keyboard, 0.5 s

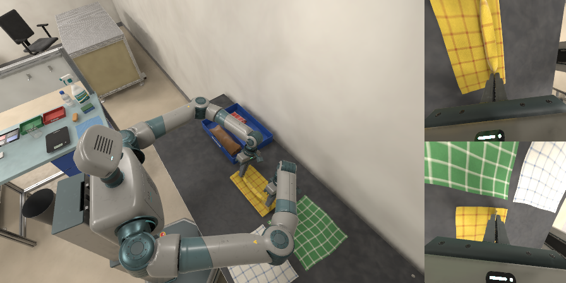R 143 1092 462, -26 95 -17, -78 -31 -54, 3. L 21 1091 643, -28 94 -19, -78 -34 -53, 3. Base. Camera 1150, -10 77 63, 99 13 0

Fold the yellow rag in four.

R> d31 f14 w21 k2 j3 z2 L> d31 f14 w21 k4 j7 x3
